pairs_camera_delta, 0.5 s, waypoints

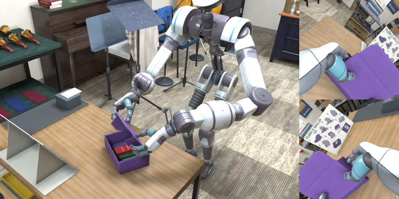R -145 112 1537, 3 84 -53, -91 25 33, 40, tips 21 28 153, 30 87 154, 6 88 154. L -63 202 1399, -74 11 66, 33 -80 50, 42, tips 22 -26 153, 30 -88 155, 5 -89 155. Base. Camera 1841, 2 -85 -52

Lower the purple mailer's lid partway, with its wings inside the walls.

R: position x=-29 y=+20 z=+16 rotation rx=-0.6 ry=+12.9 rz=+10.3 grip=+1 thumb thumb_x=+1 thumb_y=+0 thumb_z=+0 index index_x=+0 index_y=+2 index_z=+1 middle middle_x=+0 middle_y=+0 middle_z=+0 | L: position x=-6 y=+43 z=-19 rotation rx=-3.9 ry=-12.0 rz=-5.0 grip=-4 thumb thumb_x=-1 thumb_y=-4 thumb_z=-1 index index_x=+0 index_y=+0 index_z=+0 middle middle_x=+0 middle_y=+0 middle_z=+0 | base forward=+0 left=+0 turn_left=+0.0
